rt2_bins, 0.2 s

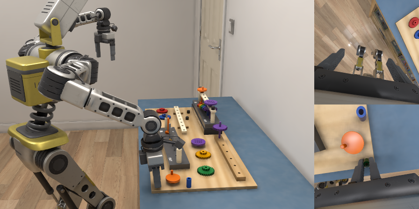R 39 -604 30, 7 -6 -100, -62 -79 0, 15. L 387 116 290, 0 0 -100, 0 -100 0, 110. Base. Camera -598 -1260 610, 66 67 -33, 71 -70 -1

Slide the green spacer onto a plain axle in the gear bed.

0 130 129 134 128 128 128 255 128 128 128 128 128 128 0 128 128 128
